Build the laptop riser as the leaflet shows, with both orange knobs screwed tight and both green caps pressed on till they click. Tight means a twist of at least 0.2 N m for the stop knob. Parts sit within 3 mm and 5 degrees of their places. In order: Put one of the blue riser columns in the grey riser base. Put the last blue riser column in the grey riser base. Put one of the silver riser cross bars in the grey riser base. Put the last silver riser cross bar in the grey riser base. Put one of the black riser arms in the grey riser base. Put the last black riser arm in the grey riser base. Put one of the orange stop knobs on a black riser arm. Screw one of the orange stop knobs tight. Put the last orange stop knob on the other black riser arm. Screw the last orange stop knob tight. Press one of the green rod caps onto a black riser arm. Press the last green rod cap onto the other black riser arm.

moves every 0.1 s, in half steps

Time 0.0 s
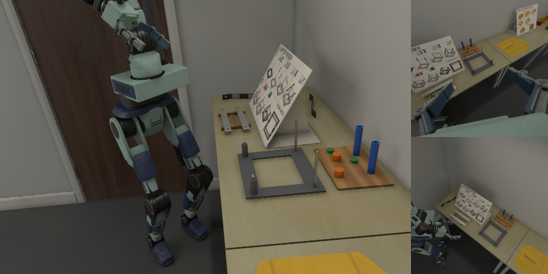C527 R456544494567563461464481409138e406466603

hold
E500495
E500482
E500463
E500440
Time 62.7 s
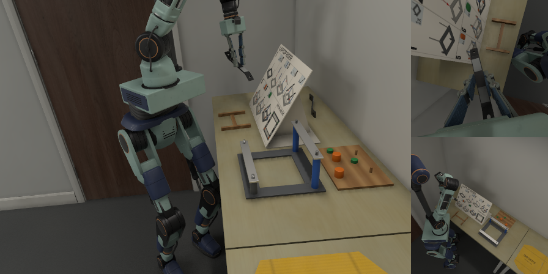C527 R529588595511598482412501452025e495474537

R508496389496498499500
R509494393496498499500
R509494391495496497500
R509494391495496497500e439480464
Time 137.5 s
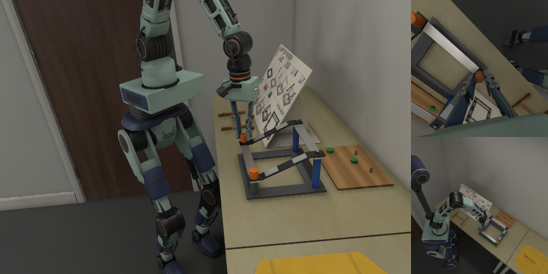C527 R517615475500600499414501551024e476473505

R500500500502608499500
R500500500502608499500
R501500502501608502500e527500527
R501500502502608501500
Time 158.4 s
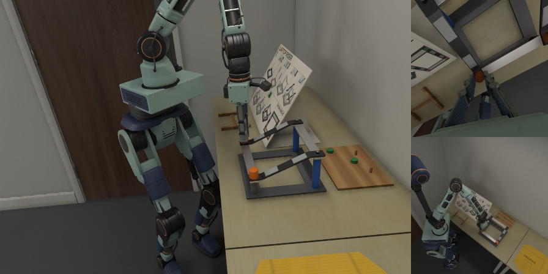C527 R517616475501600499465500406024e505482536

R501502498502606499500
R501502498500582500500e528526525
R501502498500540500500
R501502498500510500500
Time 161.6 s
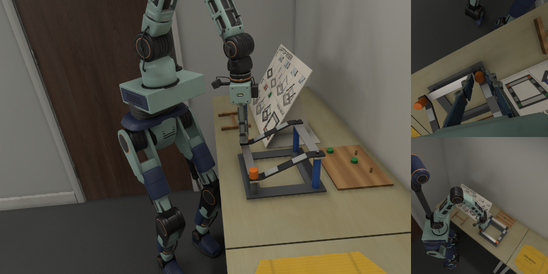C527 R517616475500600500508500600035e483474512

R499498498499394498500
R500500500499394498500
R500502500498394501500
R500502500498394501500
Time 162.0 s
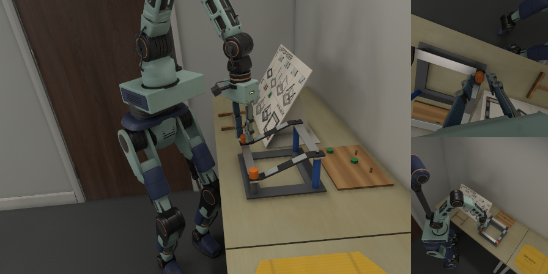C527 R517616475500600500442501581035e478474507

R500500500500420500465
R498500501500462500500
R500500500500490500500
hold
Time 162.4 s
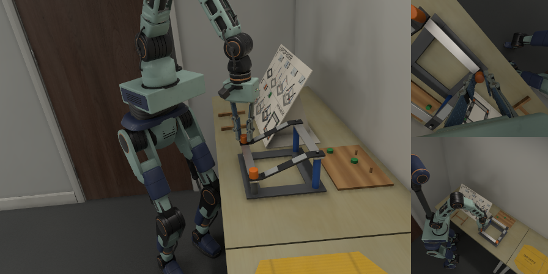C527 R517616475500600499411501546025e476474504

hold
hold
R500500500500524500500e509498510
R500500500500566500500
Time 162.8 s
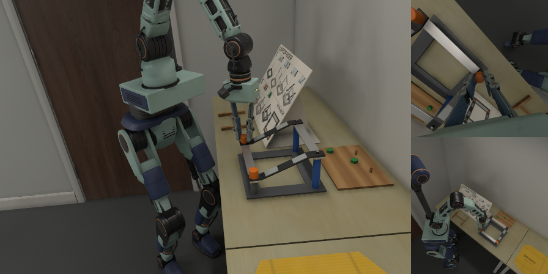C527 R517616475500600499415501552024e477474505

R500500500502596499500
R500500500502606499500
R500500500500606500500
R502500499501606502500
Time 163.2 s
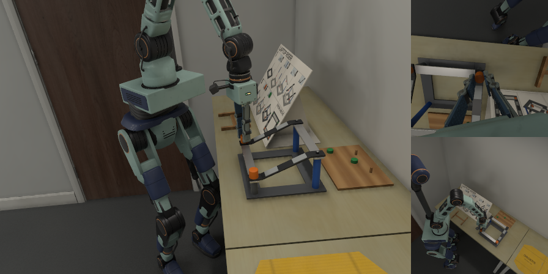C527 R517616475501600499474501596024e481474510

R502500499502606501500
R502500499502606499500
R502500499502606499500
R502500499502606499500e525504526
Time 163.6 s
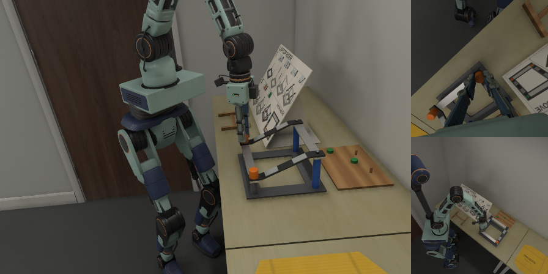C527 R517616475500600500550500587024e485474514

R502500499502606499500
R501500498502604499500
R501500498502606499500
R501500498500606500500
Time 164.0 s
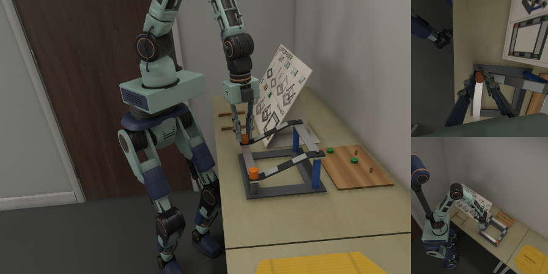C527 R517616475500600501597500525024e491475519

R501500498500608500500
R501500498500606500500
R501500498500606500500
R501500498500606500500
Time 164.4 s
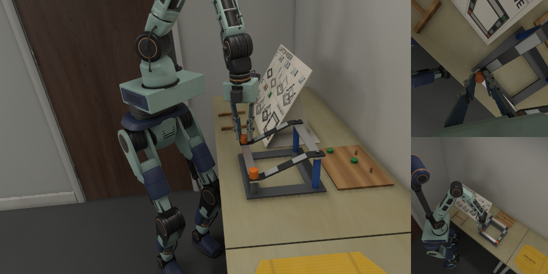C527 R518616475501600501590500457024e495477524

R501500498500606500500
R501500496500606500500e531516532
R501500496500606500500
R501500498501604502500
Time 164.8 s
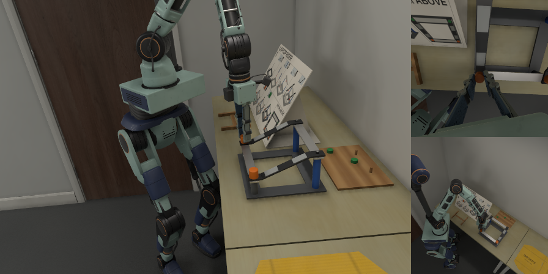C527 R518616475502600500532499405024e501480531

R501500498501606502500
R501500498502606499500
R499500498502606499500
R499500498502606499500
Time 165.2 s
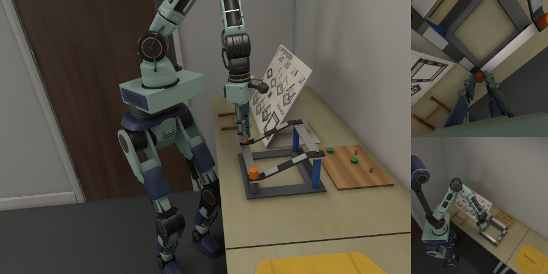C527 R518616475501600499455500411024e507484537

R501500498502584499500
R501500498500544500500
hold
hold
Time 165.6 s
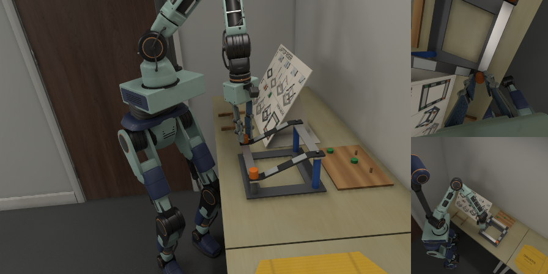C527 R518616475501600499420500440024e510487540

R498500501500502500513
hold
hold
hold
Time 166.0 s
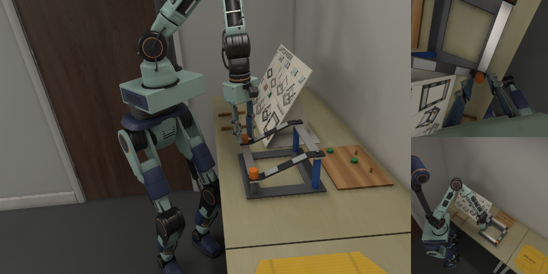C527 R518616475501600499419500441037e510487540

hold
hold
R500476500e494494514
R504448501500496500500
R527428498497484497500
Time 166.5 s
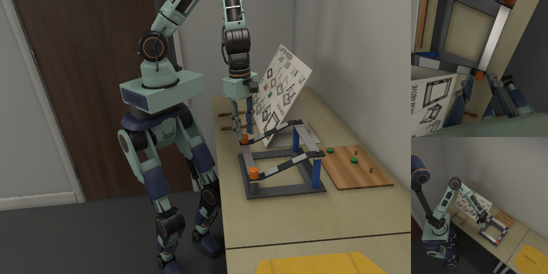C527 R518611475501600499420500440037e508485543

R550426493494470494500
R577446491491454490500
R599470489490440486500
R609490488490434482500
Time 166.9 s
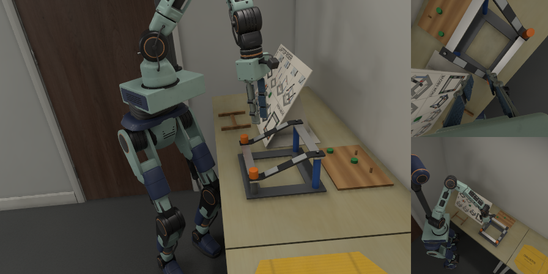C527 R530600473508600495438501422037e502480545

R613496487492432480500
R613498487494432479500
R611500487496432478500
R613502487499432475500
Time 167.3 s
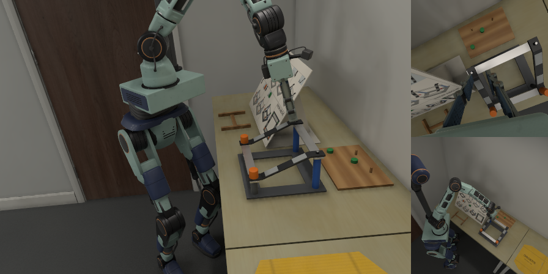C527 R554599470523597498484501401037e504482535

R609508488501434475503e529538431
R600532491502440479500
R584560493503450482504
R560574497502466487500
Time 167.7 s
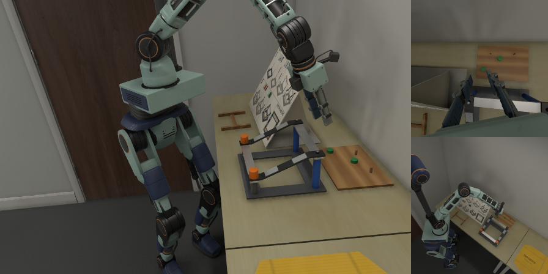C527 R576603468535593512530501405042e513493520

R537574499502480491500
R524564503500492494500
R513550502501498496500
R505526503
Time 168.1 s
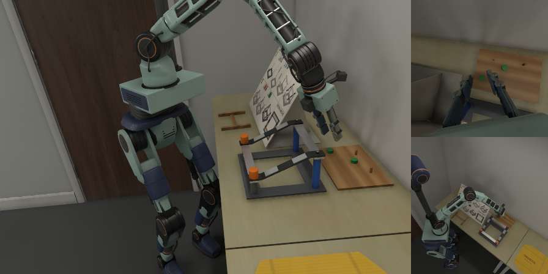C527 R584619468537591519543501410042e517503513

hold
hold
R499500498
R502504499500500500493
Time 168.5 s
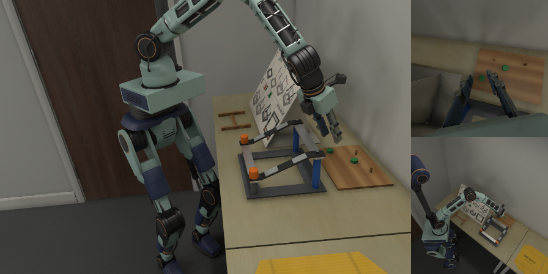C527 R585620468538591518543500410042e518504513

R504518499
R506534500500500500492
R506540500
R504534501
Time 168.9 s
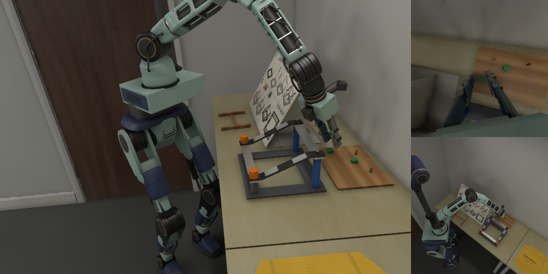C527 R586626468538591519543501410034e519508511

R502530501
R500526500
R500518500
hold
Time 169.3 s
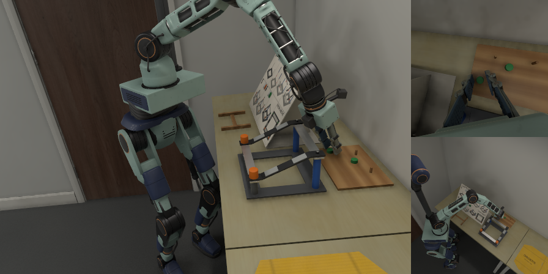C527 R586631468538591519543501410034e520511510

hold
R500500500500500500466
hold
hold
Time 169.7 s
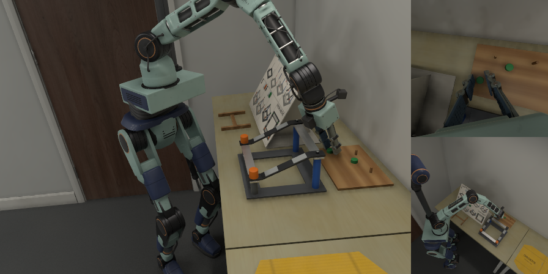C527 R586631468538591519543501410030e520511510

hold
hold
hold
hold
hold
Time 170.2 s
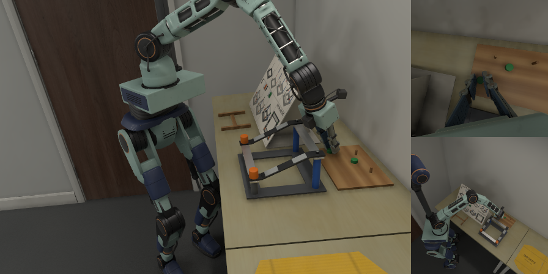C527 R586631468538591519543501410018e520511510

R500476500e500490513
R500452500
R494438500500492500500
R487436500500482500500
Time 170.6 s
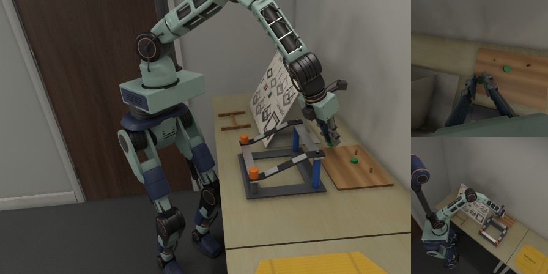C527 R586625468538591519544500410018e519506512

R474432497500462500500
R460432500500442500500
R450438501502426499500
R444444500502418501500
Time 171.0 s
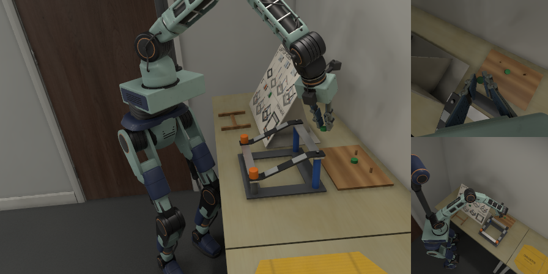C527 R578609468528591531576499435018e514501508

R439446498501416502500
R439448500500416500500e496508480
R442452501502418499500
R449468499502428501500
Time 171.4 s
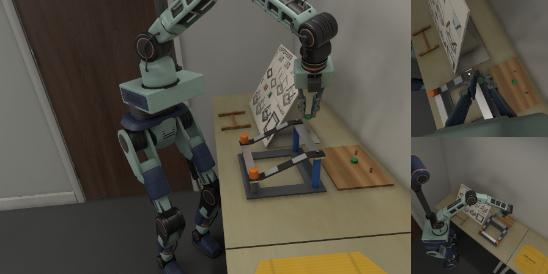C527 R565597468505591542599499490018e512502504

R468498499501454502500
R485524500501478502500
R494524502501492502500
hold
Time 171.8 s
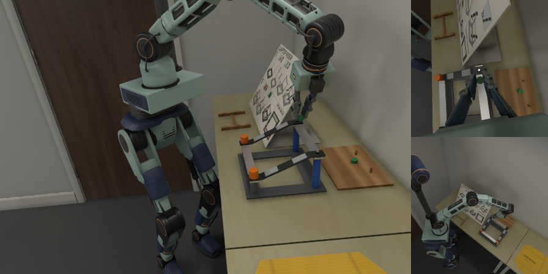C527 R560599468494590542599501512018e513504503

hold
R500500500499500498500
hold
hold
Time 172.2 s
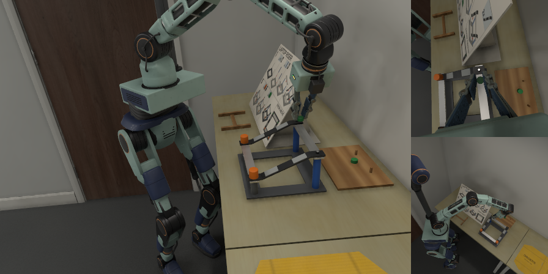C527 R560599468495591542599500513018e513504503

R499502517
R498504534501500502500
R499506538
R499508532
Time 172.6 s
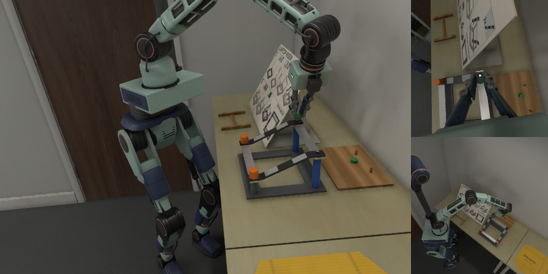C527 R560600473494591542599500513018e513501506

R499510517
R500510506
R500512500
R499512498
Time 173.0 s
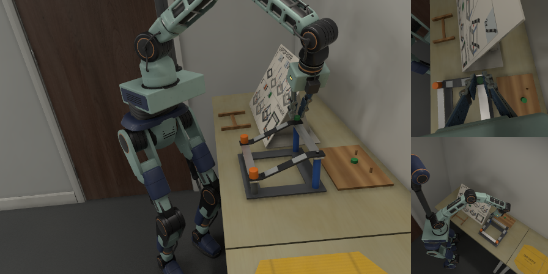C527 R560602476494590542599501513018e513501507

R500508500
hold
hold
hold
R500504500
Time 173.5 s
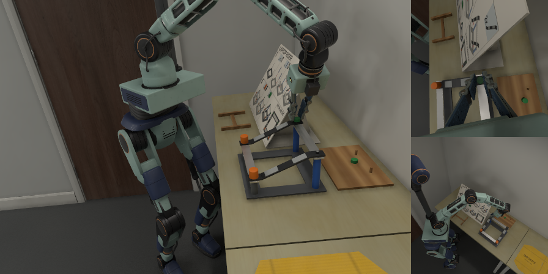C527 R560604476494590542599501513018e513502507

R500510500
R500516500
R500520500
R502524499
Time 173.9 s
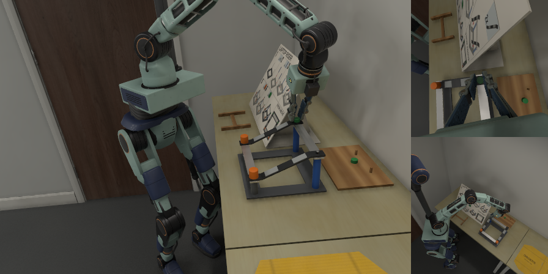C527 R560604476494590542599500513018e513502507

R502528499
R502530499
hold
hold
R500520500
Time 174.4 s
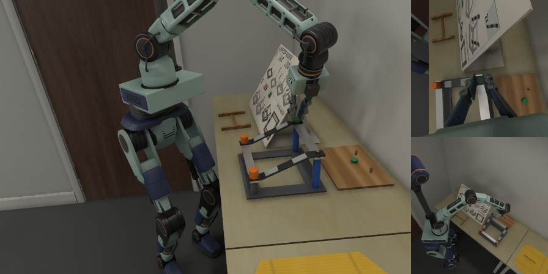C527 R560604476494590542599500513018e514503506

R500512500
R500502500
R502496499
R502494499
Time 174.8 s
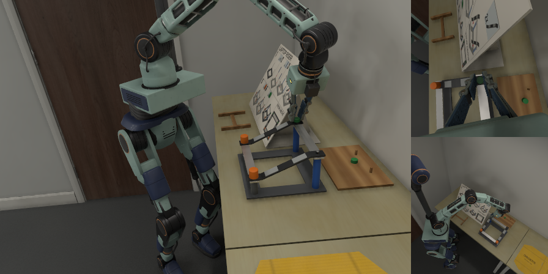C527 R560604476494590542599501513018e513502507

hold
hold
R500496500
R500498500500500500515
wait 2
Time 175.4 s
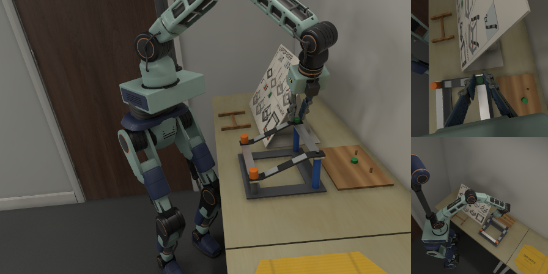C527 R560604476494591542599500513027e513502507

hold
hold
hold
hold
R500478494
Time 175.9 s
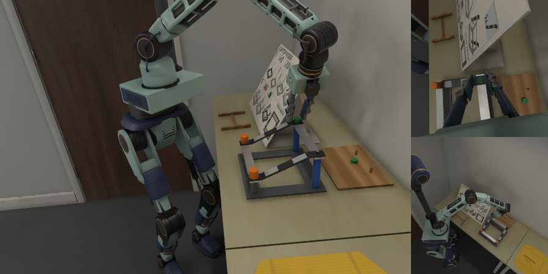C527 R560604475494590542599501513033e513502507

R507458488500506500500
R523462474504528499500
R541486462508552500500
R551512455510568499500e501526470
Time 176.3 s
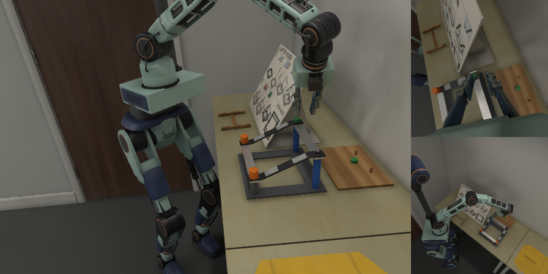C527 R566598469506589545599500486033e512502503

R556526456510574497500
R556532458509574495500
R554532458506574494504
R552532459506572494500
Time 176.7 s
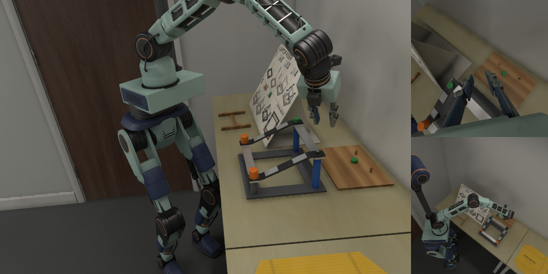C527 R576603461529586542582500442036e512506499

R550530460506570492505
R550530460504568493500
R549530462502566493500e510498518
R547540469503558495500
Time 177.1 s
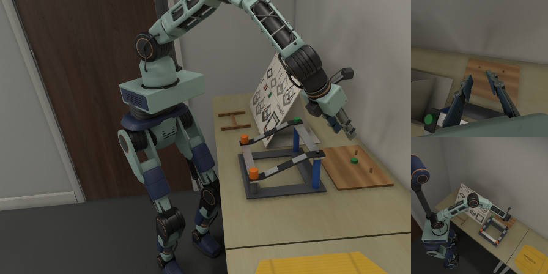C527 R589611452552582523539501408040e512506500

R541550477503546495500
R529550487499526496500
R518542499498510499500
R509526501
